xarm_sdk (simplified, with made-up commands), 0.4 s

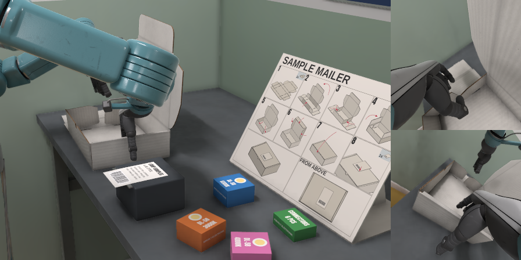R 446 -74 47, -4 4 -100, 34 94 3, 69, tips 15 -13 123, 16 101 125, 7 42 66. L 528 189 93, 20 -23 -95, -26 -95 18, 24, tips 16 -19 106, 16 -74 107, 6 -43 74. Base. Camera -133 -1095 533, 57 74 -36, 79 -61 0
right.set_servo_cartesian([446.2, -73.6, 46.9, 178.5, -2.8, 160.2])
right.set_gripper_position(614)
right.move_thumb(15.1, -12.6, 122.8)
right.move_index(15.7, 101.0, 125.2)
right.move_middle(6.6, 42.4, 65.7)
left.set_servo_cartesian([528.1, 188.6, 92.8, 169.5, -14.2, -12.4])
left.set_gripper_position(216)
left.move_thumb(16.4, -19.2, 106.4)
left.move_index(16.5, -74.0, 107.4)
left.move_middle(6.2, -43.1, 73.9)
base.move(0.0, 0.0, 0.0)

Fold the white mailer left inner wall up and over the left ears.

right.set_servo_cartesian([443.1, -80.9, 28.8, 179.9, -4.1, 159.9])
right.set_gripper_position(618)
right.move_thumb(15.0, -12.4, 122.8)
right.move_index(15.7, 105.2, 123.4)
right.move_middle(5.9, 44.3, 82.8)
left.set_servo_cartesian([530.9, 187.5, 91.4, 169.5, -14.1, -12.4])
left.move_thumb(16.8, -18.9, 106.6)
left.move_index(16.0, -74.1, 107.4)
left.move_middle(6.2, -43.3, 73.5)
base.move(0.1, 0.0, 0.0)
